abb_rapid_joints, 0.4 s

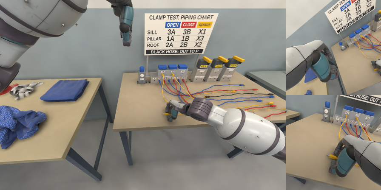R joints 58 61 -43 128 36 -64 72, 637 -198 0, 6 34 -94, 99 -11 3, 13, tips 24 35 133, 26 82 135, 9 54 93. L joints 122 29 -56 113 67 -115 70, 655 22 429, 0 0 -100, -100 0 0, 13, tips 24 -34 133, 26 -81 135, 8 -55 93. Torso joints 418. Base. Head -4 40. Camera 227 -6 530, 76 -5 -64, -7 -100 0
T_ROB_R: MoveAbsJ [57.6,60.7,-43.5,128.3,36.1,-63.7,72.1], vmax, fine, tool0;
T_ROB_R: g_MoveTo 12.5;
T_ROB_R: Set_thumb [24.0,35.0,132.9];
T_ROB_R: Set_index [25.9,81.9,135.5];
T_ROB_R: Set_middle [8.9,53.9,92.6];
T_ROB_L: MoveAbsJ [121.7,28.6,-55.5,113.1,66.9,-114.9,70.2], vmax, fine, tool0;
T_ROB_L: g_MoveTo 13.2;
T_ROB_L: Set_thumb [24.0,-34.5,133.3];
T_ROB_L: Set_index [25.9,-81.4,135.0];
T_ROB_L: Set_middle [8.2,-54.8,93.2];
Set_torso [418.2];
Set_base [0.0,0.0,0.0];
Set_head [-4.0,40.0];

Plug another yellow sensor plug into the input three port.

T_ROB_R: MoveAbsJ [57.3,60.6,-43.6,128.1,35.8,-63.4,72.0], vmax, fine, tool0;
T_ROB_R: g_MoveTo 12.9;
T_ROB_R: Set_thumb [24.0,34.1,133.8];
T_ROB_R: Set_index [25.9,80.9,135.4];
T_ROB_R: Set_middle [8.9,53.9,92.7];
T_ROB_L: MoveAbsJ [121.7,28.5,-55.5,113.0,66.9,-114.9,70.1], vmax, fine, tool0;
T_ROB_L: Set_thumb [23.9,-33.8,133.5];
T_ROB_L: Set_index [25.7,-80.8,135.2];
T_ROB_L: Set_middle [8.2,-54.9,93.2];
Set_base [0.1,0.0,0.0];
